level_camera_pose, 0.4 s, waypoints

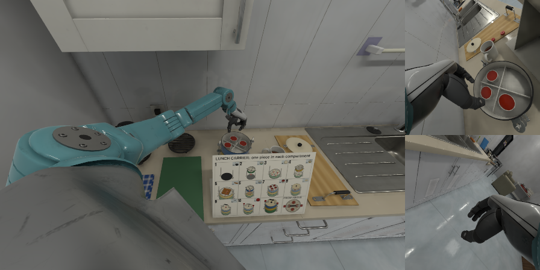R 711 611 -236, 0 100 0, 97 0 24, 38, tips 15 20 124, 24 73 125, 7 73 125. L 172 512 556, -9 100 -2, -95 -10 -30, 32, tips 15 -15 125, 15 -78 126, 6 -44 75. Base. Head 46 45. Camera 722, 0 70 71, 100 0 0
R678653191500600500597500524038t500500500i500500500m500500500 L543628389491600498405490470032t500500500i500500500m500500500 B500500500 E500500

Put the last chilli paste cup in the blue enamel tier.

L523620381491599494404490474037t500503499i500497499
